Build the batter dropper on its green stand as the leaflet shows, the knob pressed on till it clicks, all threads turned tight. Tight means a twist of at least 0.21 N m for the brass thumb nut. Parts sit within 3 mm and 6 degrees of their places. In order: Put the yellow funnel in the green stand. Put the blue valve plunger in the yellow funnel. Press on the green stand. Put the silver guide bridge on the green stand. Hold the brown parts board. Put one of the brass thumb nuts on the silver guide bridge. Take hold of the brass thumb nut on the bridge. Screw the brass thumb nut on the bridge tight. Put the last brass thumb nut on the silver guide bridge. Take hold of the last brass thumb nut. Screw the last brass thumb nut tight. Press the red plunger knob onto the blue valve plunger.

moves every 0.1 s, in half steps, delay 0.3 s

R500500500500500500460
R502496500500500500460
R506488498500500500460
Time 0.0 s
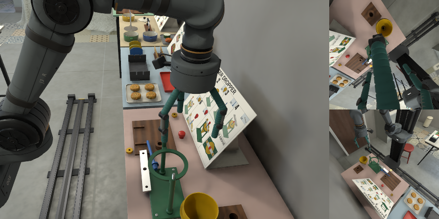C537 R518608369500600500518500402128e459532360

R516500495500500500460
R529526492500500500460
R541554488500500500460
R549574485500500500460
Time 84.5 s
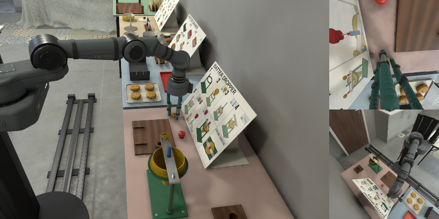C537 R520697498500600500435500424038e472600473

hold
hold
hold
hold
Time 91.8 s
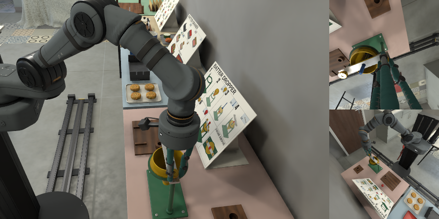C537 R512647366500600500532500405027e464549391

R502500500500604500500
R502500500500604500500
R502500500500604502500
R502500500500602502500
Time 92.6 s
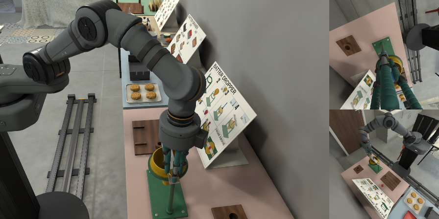C537 R512647366500600500406500466027e464552394

R502500500500604500500
R502500500498604500500
R502500500498604500500
R502498500500602500500
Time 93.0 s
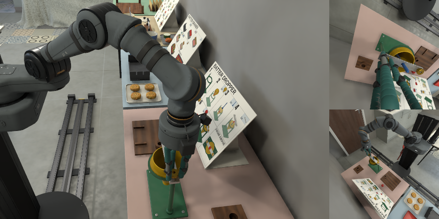C537 R512647366500600500409500541027e464554395

R502498500500604502500
R502498500500602502500
R502498500500604500500e502518506
R502498500498600500500
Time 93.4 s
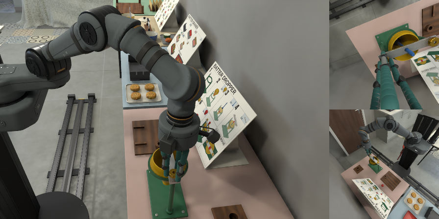C537 R512648366500600500455500589027e464556396

R504498500498584500500
R504498500500562500500
R504498500500534500500
hold
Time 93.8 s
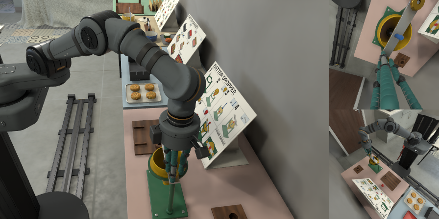C537 R512648366500600500533500594027e464559398

hold
R500500500500500500500
hold
hold
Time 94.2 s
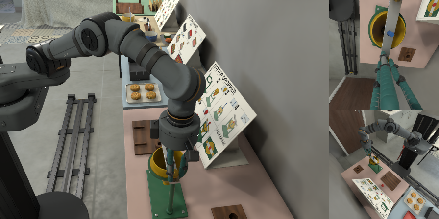C537 R512648366500600500548500588027e464560398

hold
R502500500500498500510
R502500500500494500500
R502500500500476500500
R502500500500454500500
R500500500500424500500
R498500500500398500500
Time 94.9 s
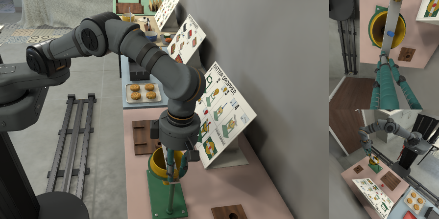C537 R512648366500600500546500589031e464560398

R500500500500386500500
R500500500500386500500
R500498500500386500500
R498500500502384500500
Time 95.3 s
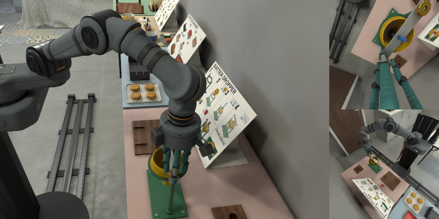C537 R512648367500600500484500599037e465557397

R500500500502384500500
R500500500502386500500
R500500500500384498500
R500500500500384498500
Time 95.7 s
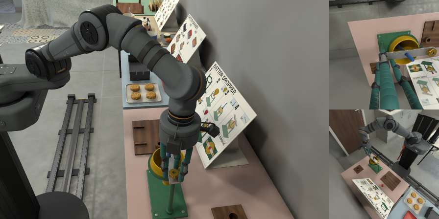C537 R512648366499600500415499553037e465554395

R500498500500384500500
R500500500502386502500
R500500498502386500500
R500500500502384500500
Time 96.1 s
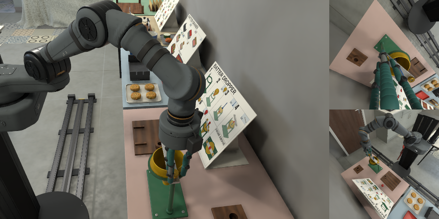C537 R513647367500600499405500470037e464552394

R498500500500384500500
R498500500500386500500
R500500500502386500500
R500500500502384500500
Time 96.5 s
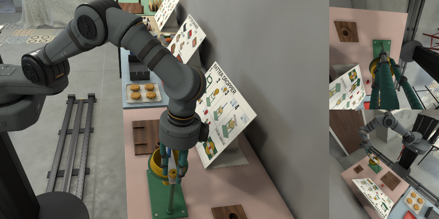C537 R513647366499600500451500413037e464550392

R500500500502384500500
R500500500500384500500
R500500500500384500500
R500500500500384500500
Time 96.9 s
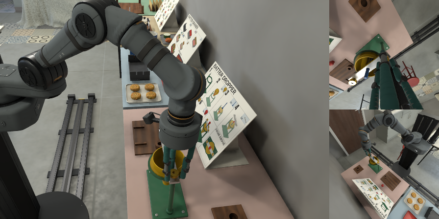C537 R512647366499600500534500406037e464549390

R500500500502386500500
R500500500502390500500
R500500500502408500500
R498500500500430500500
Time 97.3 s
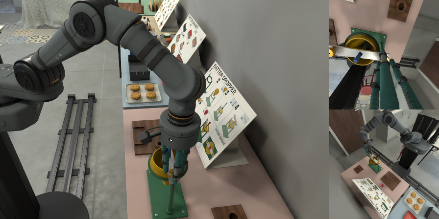C537 R513647366499600499597500475037e463548388

R500500500500462500500
R500500500
hold
hold
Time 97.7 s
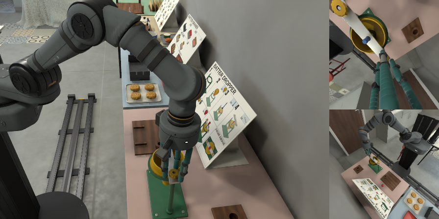C537 R512647366499600500595501532037e463548386

R500500500500502500485
hold
R500500500500502500500
R500500500500506500500
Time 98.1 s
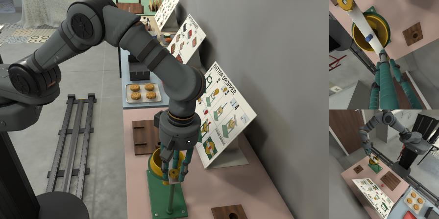C537 R512647366499600500593501537037e463548386

R500500500500520500500
R500500500500542500500
R500500500500570500492e503502514
R500500500500594500500
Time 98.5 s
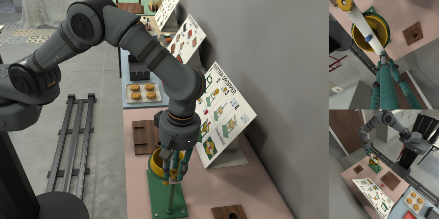C537 R512647366499600500594501533028e463548386

R502500502498604500500
R500500500500606500500
R502500500500606500500
R502500500500606500500
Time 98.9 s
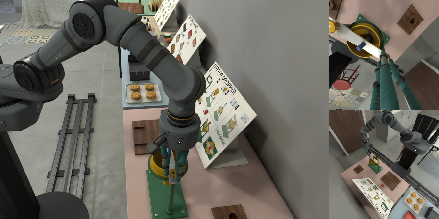C537 R512648366499600500599501487028e464548388

R502500500500608500500
R502500500500608500500
R502500500500606500500
R502500500500606500500
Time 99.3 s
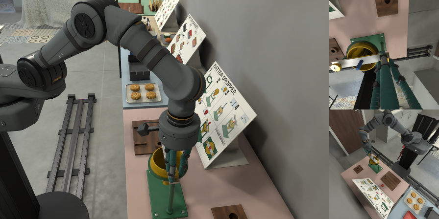C537 R512648366500600500552500415027e464549390

R502500500500606500500
R502500500500608502500
R502500500500608502500
R502500500500608500500
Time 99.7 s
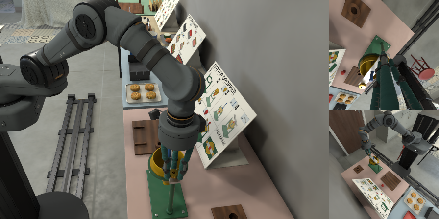C537 R512648366500600500485500401027e464550392

R502500500498606500500
R502500500498606500500
R502500500498606500500
R502500500500606500500
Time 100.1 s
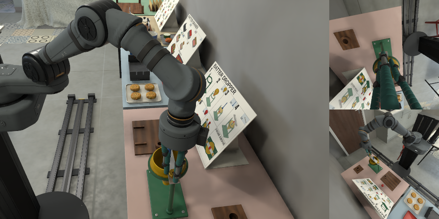C537 R512648366499600500419500442028e464552393

R502500500500608500500
R502500500498608500500
R502500500498608500500
R502500500498606500500
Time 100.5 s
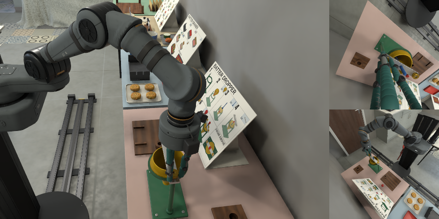C537 R512648366499600501401499516027e465554394

R502500500500606500500
R502500500500606502500
R502500500500606502500e502522508
R502500500498604500500
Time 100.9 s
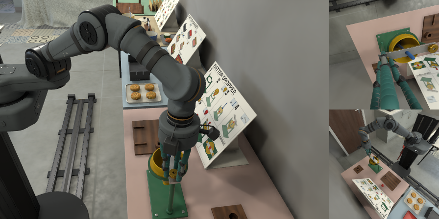C537 R512648366500600500443500582027e464555396

R502500500498586500500
R502500500500564500500
R502500500500536500500
hold
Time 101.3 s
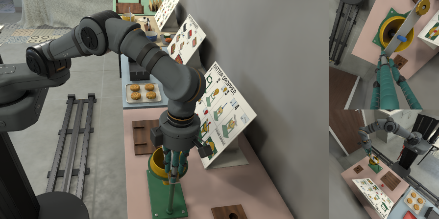C537 R512648366500600500518500598027e464559398

hold
hold
R502500500500498500510
R502500500500494500500
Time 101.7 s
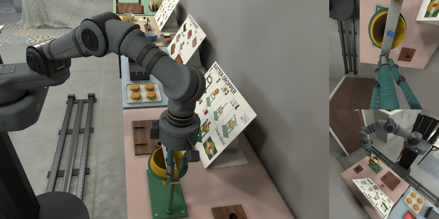C537 R512648366500600500547500588027e464560398

R502500500500476500500
R502500500500452500500
R502500500500422500500
R502500500500396500500
R502500500500386500500
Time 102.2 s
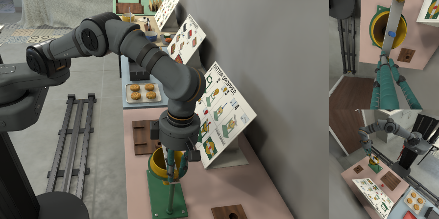C537 R512648366500600500541500591027e464560398

R500500500500384500500
R498500500502384500500
R498500500502384500500
R500500500500386500500
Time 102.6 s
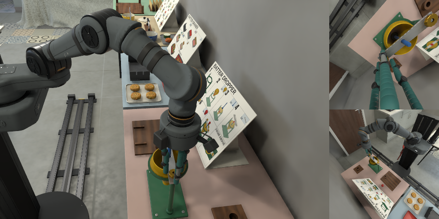C537 R513648366499600500473500596038e465557397

R500500500500384500500
R500500500502384500500
R500500500502384500500
R500500498502384498500
